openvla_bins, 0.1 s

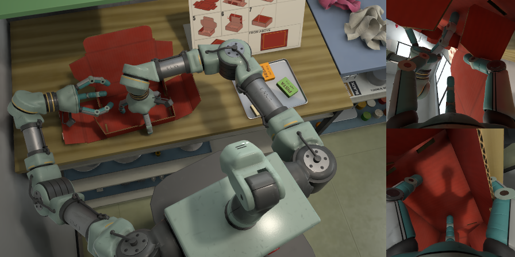R -166 -46 1217, -2 41 91, -65 69 -33, 121, tips 0 -67 146, 54 31 147, -67 36 145. L -279 -110 1141, 88 -19 45, -47 -12 87, 59, tips 0 37 147, 33 -19 147, -33 -19 146. Base. Camera 1116, 4 -40 -91

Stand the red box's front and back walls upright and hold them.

128 128 128 128 128 128 191 128 128 128 128 128 128 128 128 128 127 130 129 134 129 130 108 128 128 128 128 128 128 128 128 128 128 128 128
